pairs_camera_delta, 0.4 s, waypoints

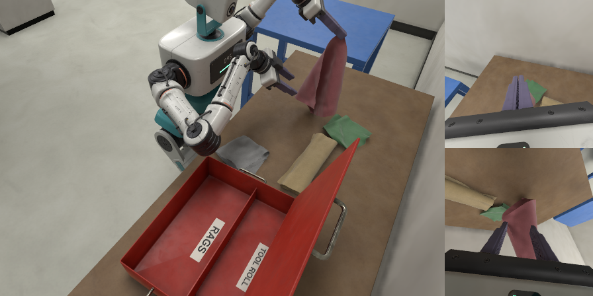R 250 -229 1094, 69 24 68, -7 -92 39, 56. L 389 -373 990, 77 49 40, -14 75 -65, 2. Base. Camera 904, 1 -65 -76

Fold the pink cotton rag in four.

R: position x=-2 y=+0 z=-1 rotation rx=+1.0 ry=+0.5 rz=+1.0 | L: position x=+0 y=+0 z=+0 rotation rx=+0.1 ry=+0.0 rz=+0.0 grip=-2 | base forward=+0 left=+0 turn_left=+0.0
